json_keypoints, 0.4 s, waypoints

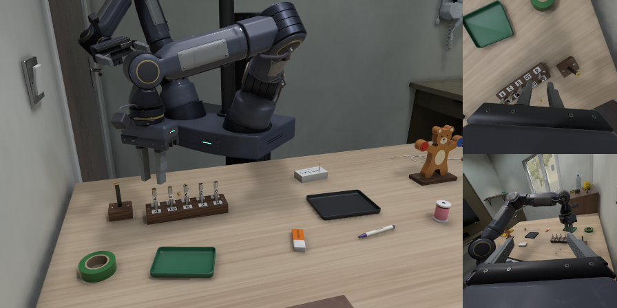R 353 -70 313, 19 98 -10, 95 -20 -22, 110. L 572 237 101, 2 1 -100, 17 -98 0, 30. Camera 1034 776 426, -75 -54 -37, -58 81 -2
{"right": {"points": [330.4, -187.2, 325.9, 290.6, -56.7, 327.5, 414.7, -83.2, 299.4]}, "left": {"points": [569.0, 236.2, 221.4, 575.9, 212.6, 101.3, 567.3, 261.6, 101.5]}}

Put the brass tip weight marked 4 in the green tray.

{"right": {"points": [330.6, -187.1, 325.7, 290.7, -56.6, 327.3, 414.9, -83.1, 299.4]}, "left": {"points": [572.7, 237.1, 205.0, 576.5, 217.6, 85.0, 569.7, 256.3, 84.9]}}
